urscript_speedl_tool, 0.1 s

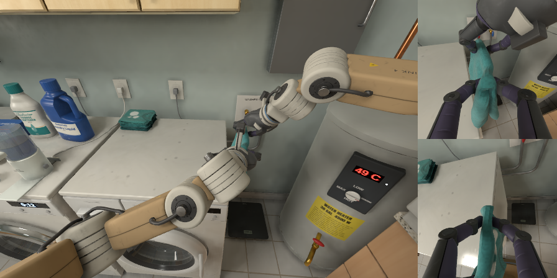R 117 317 476, -26 75 60, 95 33 0, 3, tips 0 -12 145, 0 8 145. L 102 321 383, 33 46 82, 94 -7 -34, 3, tips 0 12 145, 0 -8 144. Base. Head -3 36. Camera 493, 0 58 81, 100 0 0

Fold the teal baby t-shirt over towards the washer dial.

speedl(in_tool([0.010, 0.009, 0.001, 0.00, 0.00, 0.00]), a=5) # right
rq_move(255) # right
set_thumb([0.000, 0.000, 0.000]) # right
set_index([0.000, 0.000, 0.000]) # right
speedl(in_tool([-0.003, 0.025, 0.014, 0.00, 0.00, 0.00]), a=5) # left
rq_move(255) # left
set_thumb([0.000, 0.000, 0.000]) # left
set_index([0.000, 0.000, 0.000]) # left
set_base([0.000, 0.000, 0.00])
set_head([0.00, 0.00])
